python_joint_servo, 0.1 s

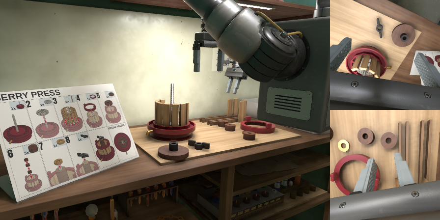R joints 114 41 -115 89 -65 31 -127, 574 -279 999, 0 34 -94, 100 0 0, 32. L joints 133 24 -91 128 -76 40 -160, 363 134 1132, 0 0 -100, 0 100 0, 110. Torso joints 692. Base. Camera -278 831 1169, 77 -60 -20, -61 -79 2
right.servo_j([1.987, 0.713, -2.004, 1.562, -1.133, 0.538, -2.217])
right.gripper.move(0.032)
left.servo_j([2.320, 0.412, -1.591, 2.239, -1.324, 0.706, -2.799])
left.gripper.move(0.110)
torso.move(0.692)
base.move(0.000, 0.000, 0.000)

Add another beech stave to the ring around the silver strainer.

right.servo_j([1.988, 0.796, -2.036, 1.514, -1.147, 0.547, -2.275])
